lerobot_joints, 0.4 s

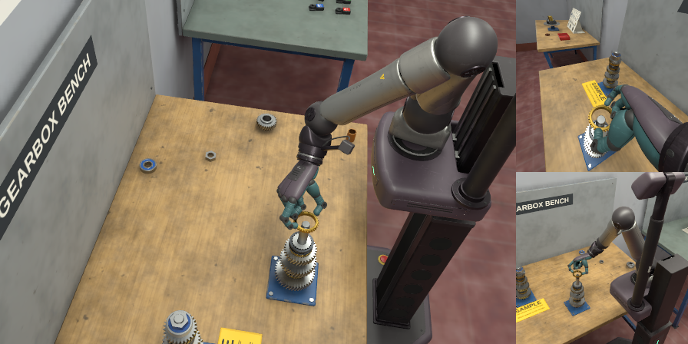R joints -77 31 -60 133 -79 -61 90, 311 277 276, -36 36 -86, 71 70 0, 32, tips 15 15 108, 16 79 109, 6 45 63, -10 42 56, -22 42 51. Torso joints 804. Base. Camera 389 967 1236, 4 -65 -76, -99 -14 6
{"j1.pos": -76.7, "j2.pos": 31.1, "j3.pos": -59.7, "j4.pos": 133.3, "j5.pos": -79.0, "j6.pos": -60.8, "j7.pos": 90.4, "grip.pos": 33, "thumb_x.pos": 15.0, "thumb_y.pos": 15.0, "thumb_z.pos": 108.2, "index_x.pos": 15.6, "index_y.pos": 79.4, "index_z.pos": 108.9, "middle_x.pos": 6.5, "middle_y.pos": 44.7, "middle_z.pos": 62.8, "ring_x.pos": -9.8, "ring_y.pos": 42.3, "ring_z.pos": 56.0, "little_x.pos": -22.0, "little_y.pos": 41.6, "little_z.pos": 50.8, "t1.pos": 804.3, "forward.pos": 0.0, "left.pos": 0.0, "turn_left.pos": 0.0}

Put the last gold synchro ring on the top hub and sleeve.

{"j1.pos": -72.6, "j2.pos": 37.7, "j3.pos": -54.7, "j4.pos": 133.6, "j5.pos": -72.0, "j6.pos": -63.4, "j7.pos": 84.2, "grip.pos": 18, "thumb_x.pos": 16.1, "thumb_y.pos": 19.8, "thumb_z.pos": 107.7, "index_x.pos": 16.8, "index_y.pos": 73.6, "index_z.pos": 108.3, "middle_x.pos": 6.5, "middle_y.pos": 44.8, "middle_z.pos": 62.7, "ring_x.pos": -9.9, "ring_y.pos": 41.8, "ring_z.pos": 56.5, "little_x.pos": -21.4, "little_y.pos": 40.8, "little_z.pos": 51.5, "t1.pos": 804.3, "forward.pos": 0.0, "left.pos": 0.0, "turn_left.pos": 0.0}
